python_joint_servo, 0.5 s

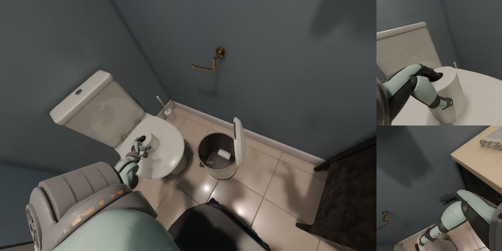R joints 64 74 -23 141 -145 74 -57, 533 -97 858, 21 92 -34, 83 -36 -44, 81, tips 13 -10 103, 18 89 104, 3 90 105. L joints -27 2 38 121 13 -28 72, 235 562 543, 51 16 -85, -21 -93 -31, 48, tips 13 -10 105, 18 -70 105, 4 -71 105. Torso joints 45. Camera 277 58 1099, 25 53 -81, 61 -74 -29
right.servo_j([1.120, 1.285, -0.408, 2.461, -2.537, 1.291, -0.999])
right.gripper.move(0.081)
right.move_thumb(0.013, -0.010, 0.103)
right.move_index(0.018, 0.089, 0.104)
right.move_middle(0.003, 0.090, 0.105)
left.servo_j([-0.475, 0.030, 0.672, 2.115, 0.219, -0.495, 1.250])
left.gripper.move(0.048)
left.move_thumb(0.013, -0.010, 0.105)
left.move_index(0.018, -0.070, 0.105)
left.move_middle(0.004, -0.071, 0.105)
torso.move(0.045)

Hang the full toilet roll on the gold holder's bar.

left.servo_j([-0.471, 0.029, 0.670, 2.112, 0.218, -0.498, 1.249])
left.gripper.move(0.041)
left.move_thumb(0.013, -0.013, 0.105)
left.move_index(0.018, -0.066, 0.105)
left.move_middle(0.004, -0.066, 0.105)
